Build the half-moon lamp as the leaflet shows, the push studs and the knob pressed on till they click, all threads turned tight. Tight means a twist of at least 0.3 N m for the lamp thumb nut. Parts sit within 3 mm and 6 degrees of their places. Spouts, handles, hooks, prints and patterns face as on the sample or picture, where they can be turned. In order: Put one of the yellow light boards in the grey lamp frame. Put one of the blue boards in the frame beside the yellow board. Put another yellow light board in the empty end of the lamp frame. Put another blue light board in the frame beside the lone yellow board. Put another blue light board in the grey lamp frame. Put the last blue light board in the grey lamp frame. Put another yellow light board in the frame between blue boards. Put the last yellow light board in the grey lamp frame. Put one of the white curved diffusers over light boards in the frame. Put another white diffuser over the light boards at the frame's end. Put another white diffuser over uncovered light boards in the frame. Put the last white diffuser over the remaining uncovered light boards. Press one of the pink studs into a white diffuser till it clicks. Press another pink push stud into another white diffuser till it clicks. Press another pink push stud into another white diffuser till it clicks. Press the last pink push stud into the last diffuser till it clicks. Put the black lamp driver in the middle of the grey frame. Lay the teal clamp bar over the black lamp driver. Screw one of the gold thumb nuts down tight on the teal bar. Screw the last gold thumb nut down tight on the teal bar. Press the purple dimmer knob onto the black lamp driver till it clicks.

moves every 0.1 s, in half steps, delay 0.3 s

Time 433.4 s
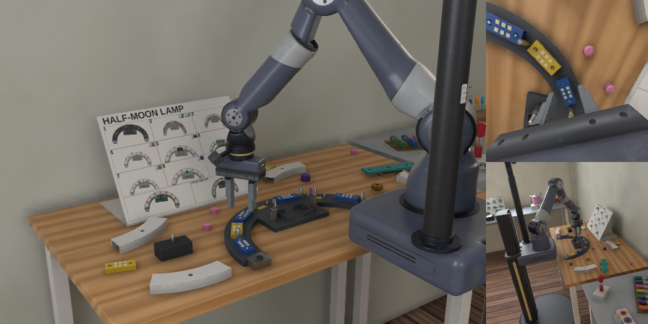C519 R496645578500600499412500547044e547520562

R427492437500528500500
R427496437500530500500
R426500435501530502500
R424500434501530502500
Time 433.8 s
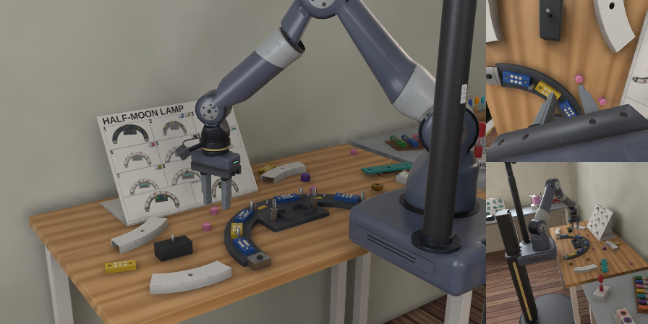C519 R481641565500600499424500565044e541524554

R424498434498530501500
R424500436498530501500
R427502437501528502500
R426504435501528502500
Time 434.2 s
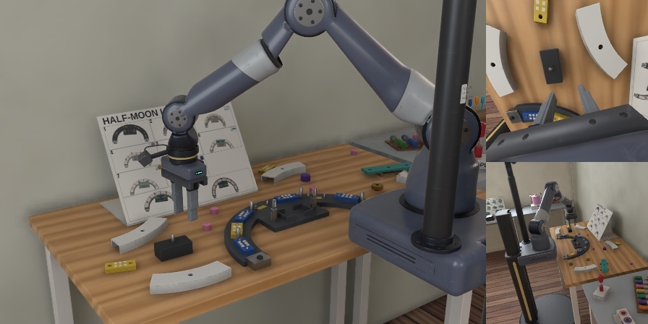C519 R464641550500600500441500581044e532532547

R427508437501528502500
R432522442498528501500
R444532453498526501500
R465532472501518502500
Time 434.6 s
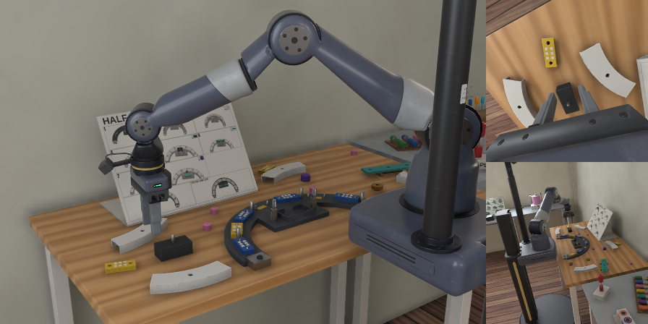C519 R447642536500600500460500592044e523546539

R486528485501510502500
R496516495
hold
hold
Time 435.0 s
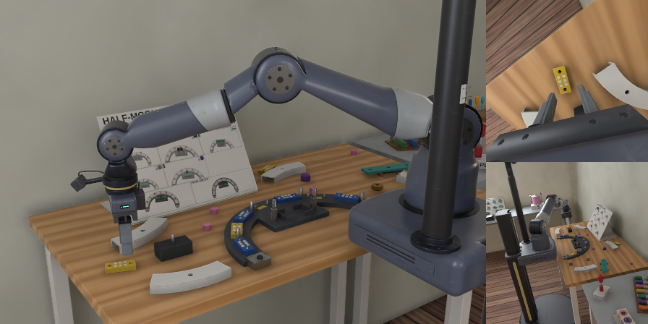C519 R439649528500600500473500596044e518560536

R502498501
hold
hold
R502498501
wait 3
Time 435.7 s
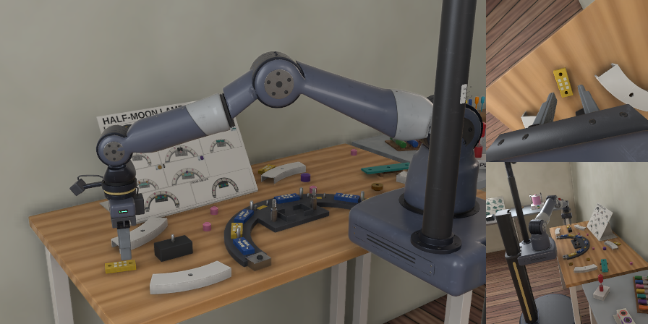C519 R438650528500600500473500596044e518561536

R503502497500502500500
R504508493
R504522493498504501500
R503532497
R502530501
R502518501
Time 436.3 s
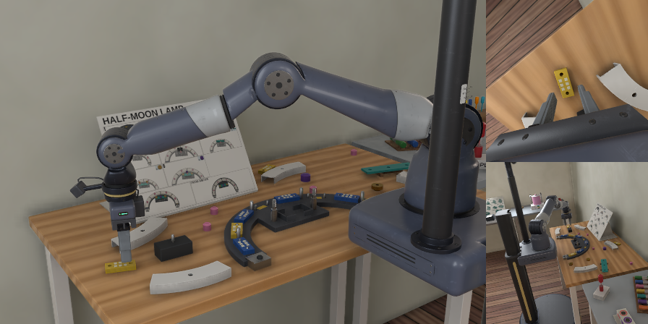C519 R439652527500600499475501597044e517562535

R502508499
R502502499
hold
R502498501500502500478
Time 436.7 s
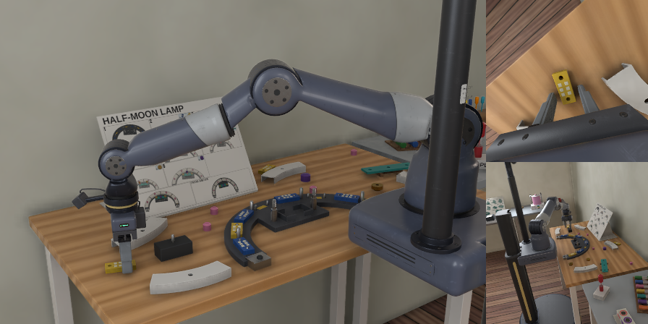C519 R439657527500600499476501597044e517565535

hold
hold
hold
hold
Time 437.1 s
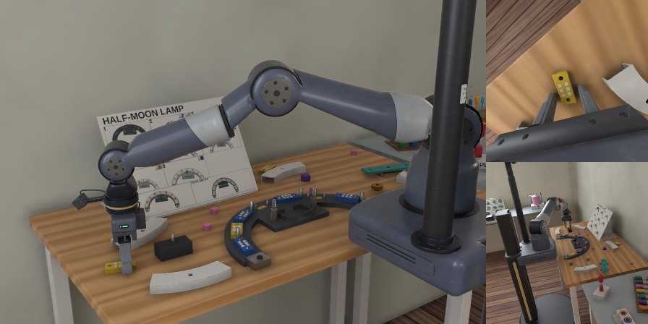C519 R439657527500600499477501597035e516565535

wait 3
R502480499
R504462501501498502500
R513438511501494502500
R527424522500490500500
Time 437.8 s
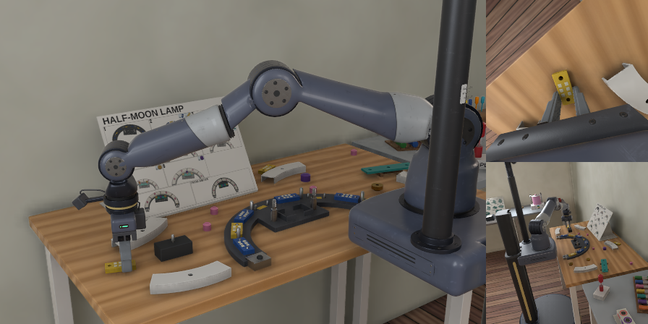C519 R439657527500600499477501597025e517564535

R547432541499488498500
R563452557499486498500
R575472569500486500500
R580484571500486500500
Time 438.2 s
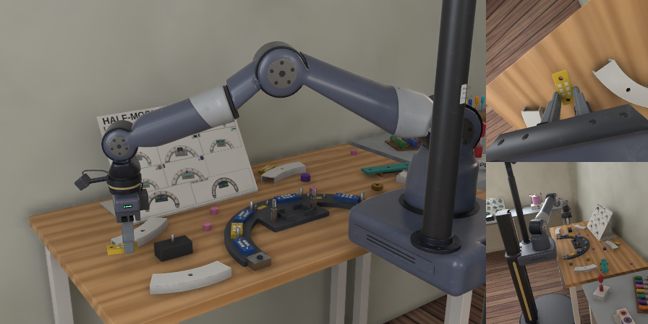C519 R443644531499600499471501596025e522549538

R580494571500486500500
R580496573502486499500
R580498573501484498500
R580498571499484498500
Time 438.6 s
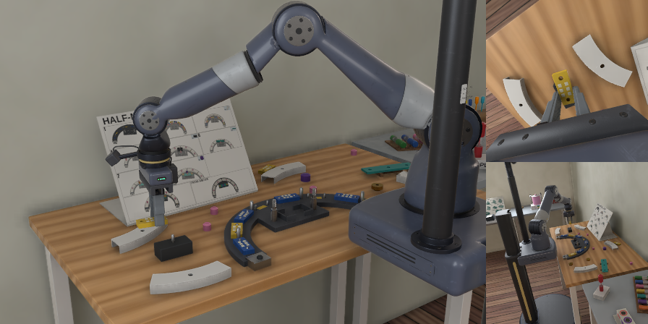C519 R458638546499600499461501592025e532533546

R579498570500486500500
R580498571502486499500
R578498572502486499500
R580498573500486500500
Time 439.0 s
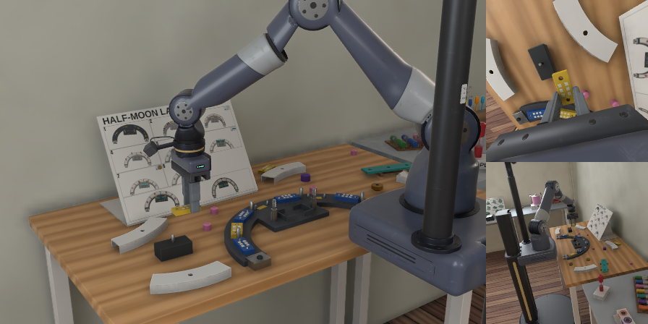C519 R476639562499600498451501587025e541524554

R580498571500486500500
R577498570500486500500
R580502573501486498500
R579510570501486498500
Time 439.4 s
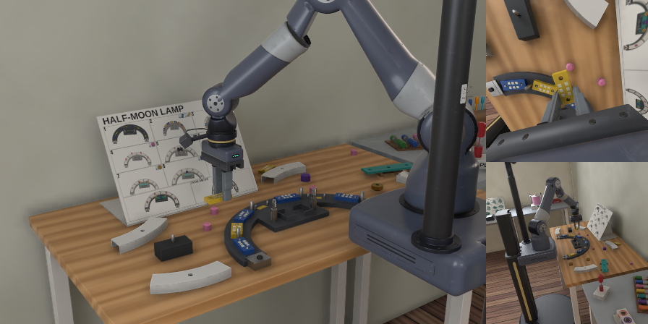C519 R493638578499600499442501581025e549518562

R569524562500488500500
R555538551500490500500
R533542528
R512536507502496499500
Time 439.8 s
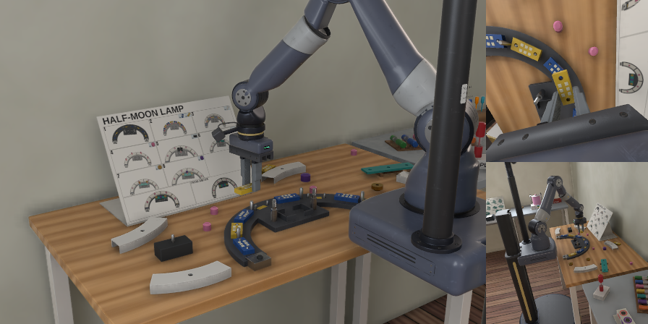C519 R509640594500600499433501574025e556516571

R502520499
R502504499500500500500
R502498499
hold
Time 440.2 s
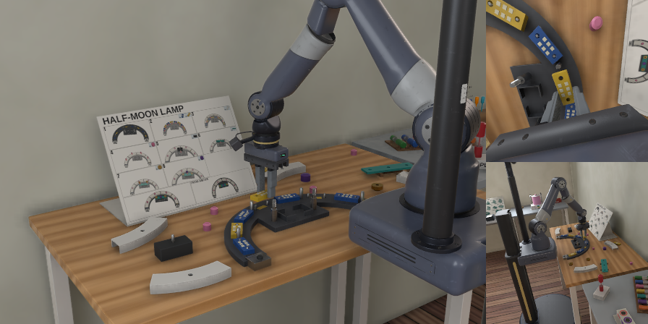C519 R515649599500600499430501571025e554520575

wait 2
R501500502
R499502504501502502500
R498504507
R501508504
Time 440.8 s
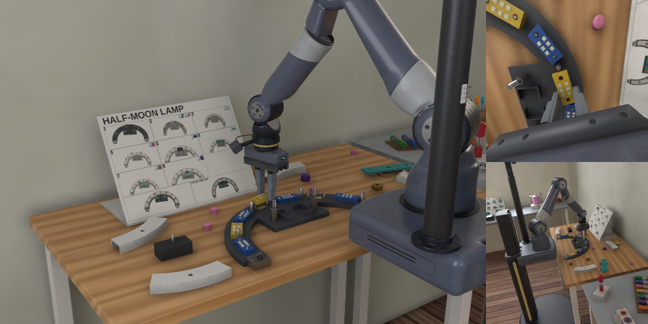C519 R515649599500600499430501571025e554520576

R502510501
R502510499
R502508499
R502508499
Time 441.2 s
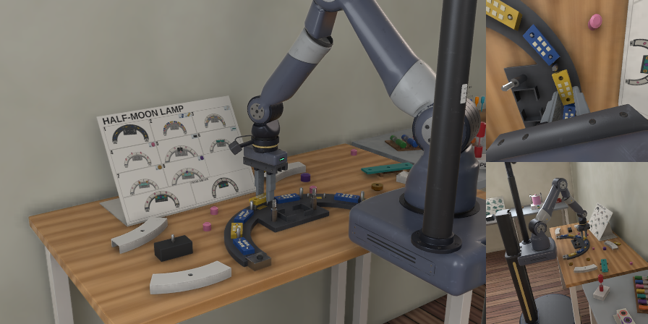C519 R514651600499600499431500572025e553521577

R502508499
R502510499
R502508499
hold
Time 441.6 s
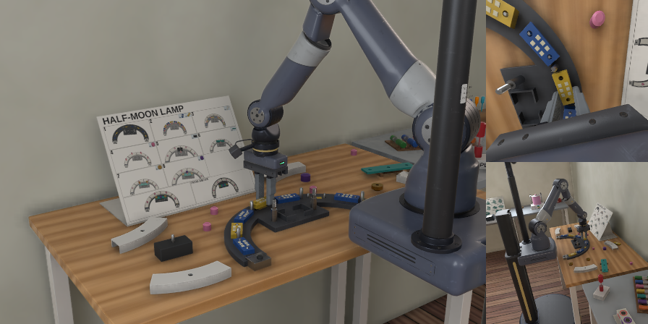C519 R514653600499600499431500572025e551523577

hold
R502498499500500500510
hold
hold
